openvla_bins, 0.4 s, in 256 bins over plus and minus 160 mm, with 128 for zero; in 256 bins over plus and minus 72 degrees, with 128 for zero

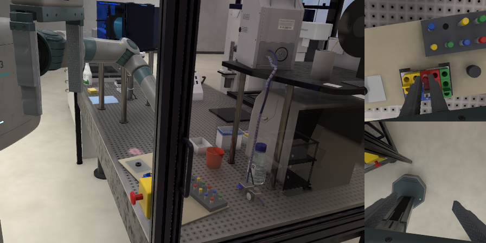R -207 -44 522, -7 94 34, -14 33 -93, 128. L -81 213 1362, -7 94 34, 57 32 -76, 16. Base. Camera 1597, 7 -94 -34

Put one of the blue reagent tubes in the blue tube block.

128 128 128 128 128 128 255 152 114 114 128 128 128 33 128 128 128
